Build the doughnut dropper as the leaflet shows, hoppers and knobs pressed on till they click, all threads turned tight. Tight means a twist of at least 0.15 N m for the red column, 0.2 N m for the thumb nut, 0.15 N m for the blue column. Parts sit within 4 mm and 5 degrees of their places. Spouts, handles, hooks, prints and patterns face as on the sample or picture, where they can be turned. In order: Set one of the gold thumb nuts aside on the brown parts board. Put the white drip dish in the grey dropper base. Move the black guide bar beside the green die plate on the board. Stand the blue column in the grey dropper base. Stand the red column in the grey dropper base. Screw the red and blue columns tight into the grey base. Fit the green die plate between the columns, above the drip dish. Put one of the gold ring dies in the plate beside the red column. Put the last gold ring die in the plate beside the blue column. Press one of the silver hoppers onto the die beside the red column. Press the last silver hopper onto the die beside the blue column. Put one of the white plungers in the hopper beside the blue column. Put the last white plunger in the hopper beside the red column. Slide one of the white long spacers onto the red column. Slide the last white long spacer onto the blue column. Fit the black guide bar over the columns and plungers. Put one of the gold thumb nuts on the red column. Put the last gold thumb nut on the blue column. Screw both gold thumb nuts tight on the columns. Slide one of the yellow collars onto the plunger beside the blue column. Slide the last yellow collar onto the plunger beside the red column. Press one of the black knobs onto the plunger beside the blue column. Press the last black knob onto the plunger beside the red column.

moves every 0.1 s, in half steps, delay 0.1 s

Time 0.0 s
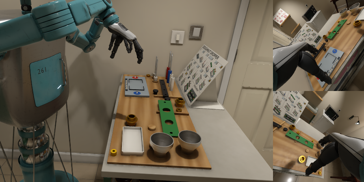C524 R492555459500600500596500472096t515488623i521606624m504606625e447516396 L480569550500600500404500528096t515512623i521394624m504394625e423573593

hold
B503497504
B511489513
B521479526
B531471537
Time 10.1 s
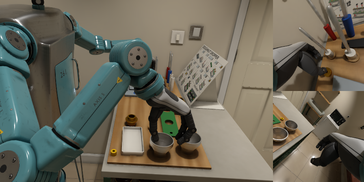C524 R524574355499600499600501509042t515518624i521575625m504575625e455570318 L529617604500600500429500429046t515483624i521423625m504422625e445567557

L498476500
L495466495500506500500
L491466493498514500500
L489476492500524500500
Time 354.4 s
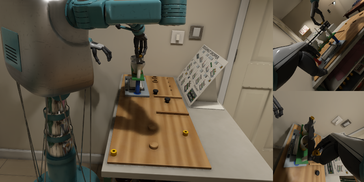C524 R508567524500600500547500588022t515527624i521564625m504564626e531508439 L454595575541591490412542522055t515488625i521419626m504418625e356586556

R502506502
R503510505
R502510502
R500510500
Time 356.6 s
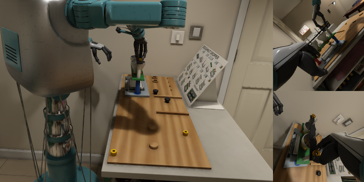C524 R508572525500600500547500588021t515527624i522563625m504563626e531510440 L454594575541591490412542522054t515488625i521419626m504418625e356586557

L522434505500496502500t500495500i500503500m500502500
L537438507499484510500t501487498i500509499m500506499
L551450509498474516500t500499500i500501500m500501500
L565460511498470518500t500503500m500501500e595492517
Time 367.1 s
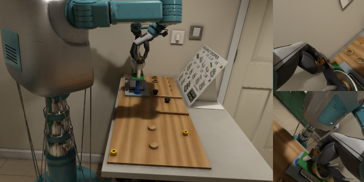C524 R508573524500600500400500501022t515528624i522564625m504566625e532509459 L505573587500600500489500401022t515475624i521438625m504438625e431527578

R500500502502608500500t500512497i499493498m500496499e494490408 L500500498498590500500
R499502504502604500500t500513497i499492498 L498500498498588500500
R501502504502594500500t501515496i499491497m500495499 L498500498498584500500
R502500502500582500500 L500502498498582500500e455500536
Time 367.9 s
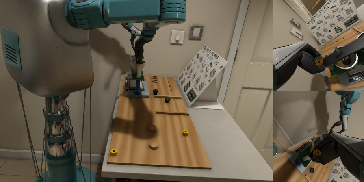C524 R508573524501600499479501598021t515528624i521564625m504565625e529505434 L505573587500600500401500483022t515474624i522437625m504438626e410525598

R504502503502586500500 L498502500500580500500
R506500503502590500500 L498500500500572502500
R506500503502560498500e509514536 L498500500498546502500e521504483
hold
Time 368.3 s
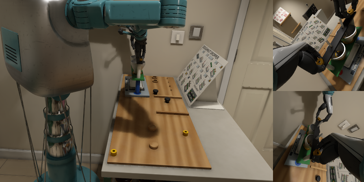C524 R508573525500600500538500592021t515528624i521564625m504565625e531509438 L505573586500600500408500540022t515474624i521437625m503438625e413527596

hold
hold
R500500500500500500500
hold
hold
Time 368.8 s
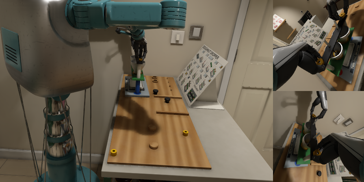C524 R508573525500600501547499588021t514528624i521563625m504565625e531510439 L505573586500600499412501547022t515475624i521437625m503438625e414527595

hold
R504500501t501513496i500494498 Lt500488497i500511497m501504499
R504500501498498500500t500506498i500497499m500498499 L500500500502498500500t500495499i500504499m500502500
R504500501498492500500t500499500i500501500m500501500 L500502502502490502500t500501500i500499500m500499500
R504500501500482500500 L500502502500480502500
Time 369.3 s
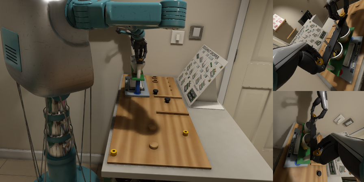C524 R508573525500600500545500589023t515527624i522564625m504565625e531510439 L505573586500600500410500544023t515475624i521437626m503437626e414527595

R502502498500452500500t499499500i500502500m500503500 L500502502500460500500t500502500i500498500m500498499
R500502498498426500500t499499500i500502500m500503500 L500500502500440500500t500502500i500498500m500498500
R500500498500418500500t499496500i500505500m500505500 L500500500500430500500t500505500i500495500m500495500
R500500500500422502500t500495500i500507500m500505500 L500500500500426500500t500504500i500492499m500492499
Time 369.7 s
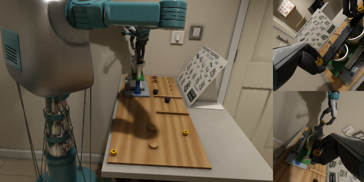C524 R508573524501600499501501600028t515525625i522567625m504568625e530510433 L505573586500600500400500507029t515478624i521433626m503434626e410525598

R500500500500426502500t500496500 L502500500498422500500t500501500i500493499
R500500500502424500500i500503500 L502498500498418500500i500496500m501496500e524484487
R500500500502418500500t501500500 L502500500500412500500i500500501
R500500500500412500500 L502500500500410500500i500501500
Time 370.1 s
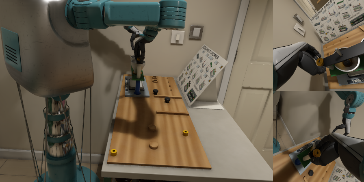C524 R508573525500600500454500589037t515521625i522573625m504572625e530510434 L505573587500600499410499457037t515479624i521427625m504427625e411523597

R500500500500404500500t500501500 L502500502500410500500
R498500498500398500500 L502500502500408500500e562496444
R498500498500396500500 L500500500500408500500
R500500500500396500500 L500500500500410502500
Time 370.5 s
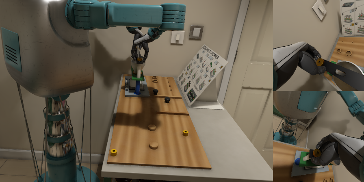C524 R508573524500600500407500537036t515522625i522573625m504572625e532513447 L505573587500600500457500410036t515479624i521428625m504427625e422522589

R502500500500400500500 L500502500500414502500
R502500500498406500500e490500585 L500500500500418500500
R500500498498438500500 L498500498500444500500
R500498498500474500500
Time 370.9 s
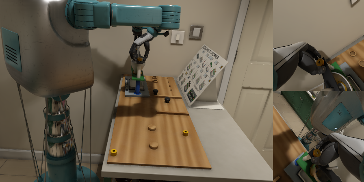C524 R508573524499600500406499465036t515522625i522573625m504572625e531514468 L505573587500600499520499402036t515479624i521428625m504427625e437522568

R500500500
hold
L500502502
hold
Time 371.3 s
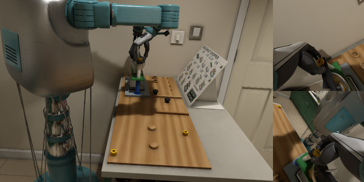C524 R508573524499600500407499463036t515522625i522573625m504572625e531514468 L505573587500600499521499402036t515479624i521428625m504427625e437522567

hold
Rt500502500m500499501 Lt500499500i500501500m500502500
Rt500506500i500496501m500496501 Lt500496500i500504500m500505500
Rm500495500
Rt500505500i500496500m500494500 Lt500496500i500504500m500505500
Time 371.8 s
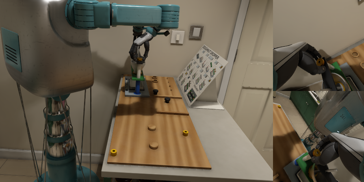C524 R508573524499600500407500463031t515525625i522571626m504570626e531514468 L505573587500600499521499402032t515477624i521430625m504430625e437522568

Rt500500499i500493500m500494500 Lt500501500i500504500m500505500
Rt500499500i500493500m500495500 Li500504500m500505500
Rm500499500 Li500504500m500505500
Rt500503500i499498499m500498499 Li500504500m500505500
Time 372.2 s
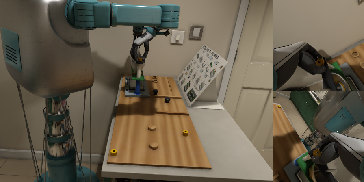C524 R508573524499600500407500463025t515525624i522565626m504565626e531514468 L505573587500600499521499402027t515477624i521435625m504436625e437522568

Rt501510498i499496498m500497499 Li500504500m500505500
Rt501513497i499494498m500496499 Lt501496499i500502499m500501499
Ri500493498m500496498 Lt501490498i500504498m500502498
Ri500492498m500495498 Lt501485497i500507497m500504497
R500500500500504500500 Lt501485497i499509498m500505498
R498500498500536498500 L502498498502522500500i499509498m500506498
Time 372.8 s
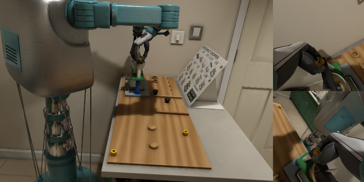C524 R508573524499600500407500463022t515527624i522564625m504564625e531515468 L505573587500600499521499402022t515474624i521437625m504438625e437522568

R498500498500576498500e509494433 L502498498502550500500t502486497i499510497e468496560
R498500498500598498500t501512497m501495498 L500498498502566500500
R498500500500604500500t502514496i499492497m501494498 L500498498500568500500
R500500500502606500500t502515496i499491497e497492407 L500498498498568500500
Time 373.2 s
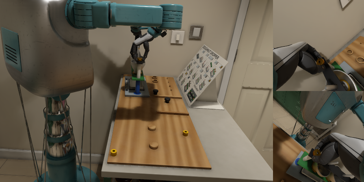C524 R508573524501600500400501508022t514527624i522564625m504564625e532514456 L505573587500600501491501400021t515474624i521437625m504439625e431522578

R500500500502606500500t502516495m500493498 L500498498500568500500
R500500500502600500500t502516496 L500498498500568500500e455494548
R502500500502594500500 L500498498500566500500
R502500500502586500500 L501498496498566500500
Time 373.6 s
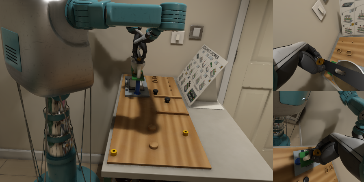C524 R508573524501600500441501581021t515528624i521564625m504564626e530511436 L505573587500600501438501421021t516474624i521436625m504438625e419521592

R500500500502578500500 L501498496498566500500t499487497
R500500500500576500500 L501498496500566500500
R502500500500578500500 L501498496500568500500e473498521
R502500500500584500500 L498498498500564500500
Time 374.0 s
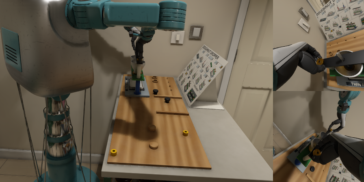C524 R508573525501600499495501600021t515528624i521564625m504564626e530511432 L505573587500600501408500460021t515474624i521436625m504438625e412522597

R502500500502590500500e511498540 L498498498500560500500
R502500500504570501500 L500498498500544500500
R502498500502532498500
R502498500500508500500
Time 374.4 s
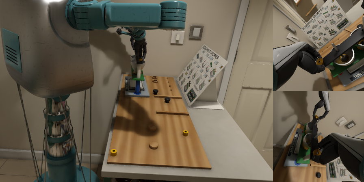C524 R508573525501600500544500590021t515528624i521564625m504564626e531511438 L505573586501600501400501495021t514474624i521436625m504438625e410523599

hold
Rt501515496
Rt500507498i500496499m500497499 Lt500494499i500505499m500503499
Rt500500499i500501500m500501500 Lt500501500i500499500m500499500
R500500498500494500500t500499500 L500498498500494502500
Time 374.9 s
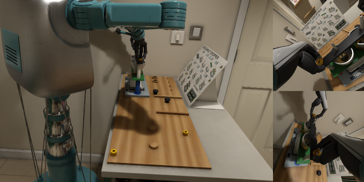C524 R508573525501600500547500588022t515527624i522564625m504564626e531511439 L505573586500600501400500496022t514474624i521436625m503438625e410523599

R500500498500486500500t500499500i500502500m500502500 L500498500500488500500t500501500i500498500m500498500
R500500498500464500500t500499500i500502500m500502500 L500500500500472500500t500502500i500498500m500498500
R498502498498434500500t500497500i500503500m500504500 L498502500500454500500t500503500i500497500m500497500
R498502498498420500500t500494500i500506500m500507500 L500502500500442500500t501505500i500495500m500492500e516490488
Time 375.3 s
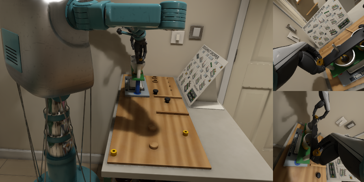C524 R508573525501600500535500594026t516525624i522566625m504566626e531511436 L505573586500600500401500485026t514476624i521434625m503436626e410523599

R500500500500420502500t500496500 L502500502500436500500t501503500i500495500
R500500500500424500500t500498500 L502500502500434500500t501500500
R500500498500426500500 L500502502500436500500
R500500498500422500500t500501500i499500500m500500499 L500500502500436500500e539494469
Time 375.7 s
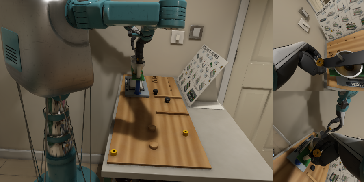C524 R508573524501600499472501596037t515521624i522572625m504573626e530510433 L505573587500600500421500439036t515479624i521429625m503428626e417522594

R500500500500416500500 L500500500500436500500
R498500500500410502500 L500500500500438500500
R498500500500402502500 L500500500500438500500
R500498500500398500500e509506584 L500500500500436500500m501500499
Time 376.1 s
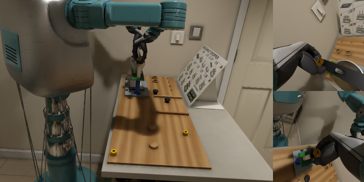C524 R508573524501600500427501568036t516522624i521572625m504572625e531512440 L505573587500600500452500412036t515478624i521428625m503428626e423521588

R500498498500396500500 L500500500500436500500
R500500498500396500500 L500500500502436500500
R500502500498396500500e492496592 L500500500502436500500
R502500500498420500500 L500500500500450500500
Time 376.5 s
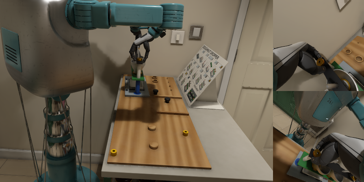C524 R508573524500600501400500499036t516522624i521572625m504572625e532514458 L505573587500600500498500400035t515478624i521428625m504428625e433522576

R502498500498460498500 L498500502500476500500
hold
hold
L502500500
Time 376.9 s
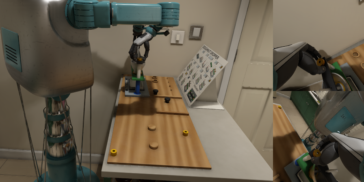C524 R508573524500600500407500463036t516522624i521572625m504572625e531513468 L505573587500600500521500402035t515478624i521428625m504428625e437522567

hold
hold
hold
R498500500502500502500t500495500i500505500m500504500 Lt500505500i500495500m500496500
hold
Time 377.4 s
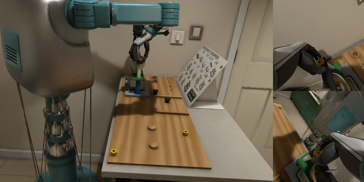C524 R508573524501600500407501463036t516522624i521572625m504572625e531513468 L505573587500600500521500402036t515478624i521428625m504428625e437522567

hold
L500498500
R500496500 L500496500
R500492500 L500492500
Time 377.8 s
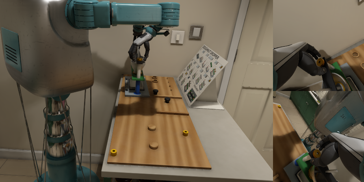C524 R508573524500600500407500463045t515517624i521577625m504576625e531513468 L505573587500600500521500402044t515483624i521424625m504424625e437522567

hold
hold
hold
hold
Re498496502 L500502500e501490496
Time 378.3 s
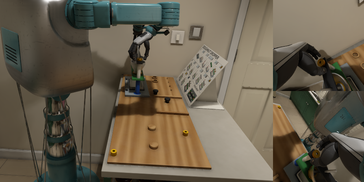C524 R508572524500600500407500463045t515517624i521577625m504576625e531512468 L505572587500600500521500402045t515483624i521424625m504424625e437521567

R500502500e498490502 Le501486490
Re495486503 Le500486486
R500502500e495484503 Le500486484
Re495480505 Le500482482
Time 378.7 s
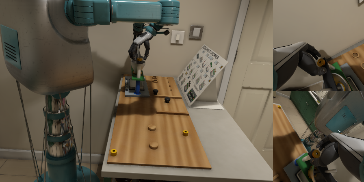C524 R508572524500600500407500463045t515517624i521577625m504576625e530511468 L505572587500600500521500402045t515483624i521424625m504424625e437519566

Re495480505 Le501482480
Re495480505 Le501482478
R500500500e495480505 L500500500e503482476
Re495482503 Le503482476
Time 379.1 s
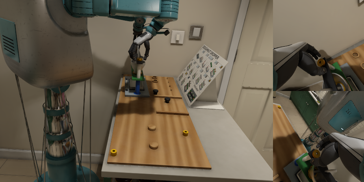C524 R508572524500600500407500463045t515517624i521577625m504576625e529505470 L505572587500600500521500402045t515483624i521424625m504424625e438514560

Re495486503 Le503484478
R500498500 L500498500
Re498492500 Le501494492
hold
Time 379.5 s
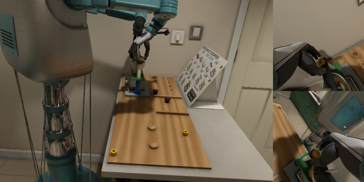C524 R508572524500600500407500463045t515517624i521577625m504576625e528503470 L505572587500600500521500402045t515483624i521424625m504424625e438512557

hold
L500502498
hold
hold
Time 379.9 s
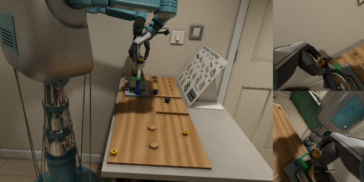C524 R508572524500600500407500463045t515517624i521577625m504576625e528503470 L505572587500600500521500402045t515483624i521424625m504424625e438512556

R500502500t500505500i500495500m500496500 L500502500t500495500i500504500m500504500
R500504500t500506500i500497500m500499500 L500504500t501494500i500503500m500501500
R500506500t500503500i500498500m500499500 L500504500t500497500i500502500
R500504500t500502500i500499500m501500500 L500504500t500498500i500501500m500500501
R500502500t500507499i500495499m500497500 Lt500493499i500505499m500503500
